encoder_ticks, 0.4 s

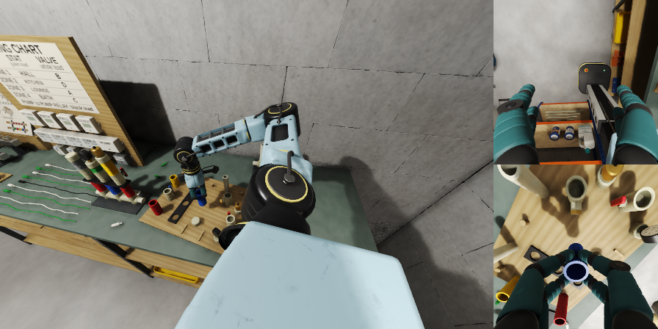R joints 102 92 -121 113 -98 73 79, 367 -425 122, 0 0 -100, -55 83 0, 4, tips 19 -9 130, 19 11 131, -19 13 130, -19 -12 131. L joints 133 77 -96 134 -57 109 -28, 291 259 396, 0 0 -100, 0 -100 0, 112, tips 19 66 131, 19 -66 131, -19 -66 131, -19 66 131. Torso joints 777. Base. Head -74 43. Camera 74 -81 662, 20 -71 -68, -96 -27 0
3212,3095,675,3338,935,2882,2947,4,19,-9,130,19,11,131,-19,13,130,-19,-12,131,3565,2929,961,3571,1405,3289,1728,112,19,66,131,19,-66,131,-19,-66,131,-19,66,131,777,0,0,2048,1201,2535

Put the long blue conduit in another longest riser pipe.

3245,3230,763,3367,947,3007,2840,0,18,0,126,19,-3,124,-19,-1,124,-19,3,124,3565,2929,961,3572,1406,3289,1729,112,19,66,131,19,-66,131,-19,-66,131,-19,66,131,777,0,0,2048,1203,2535
